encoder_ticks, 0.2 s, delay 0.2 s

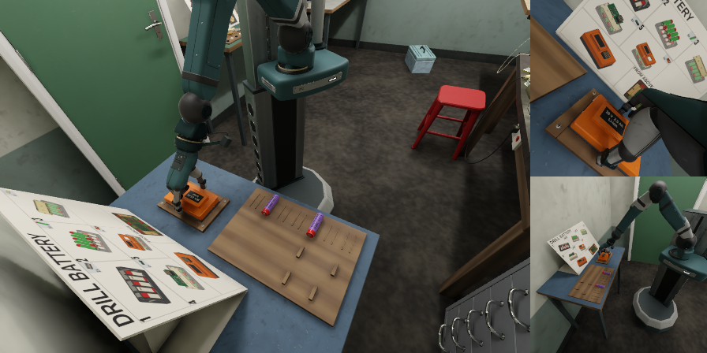R joints 60 38 107 -2 -4, 359 -500 34, -3 -2 -100, 54 -84 0, 54, tips 14 0 124, 16 92 125, 6 45 63. Torso joints 636. Base. Camera 825 -463 522, -64 25 -72, 44 90 -8
2735,2480,3271,2022,2008,54,14,0,124,16,92,125,6,45,63,636,0,0,2048

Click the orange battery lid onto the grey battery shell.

2735,2480,3271,2023,2008,62,15,-6,124,15,99,125,6,44,73,635,0,0,2048
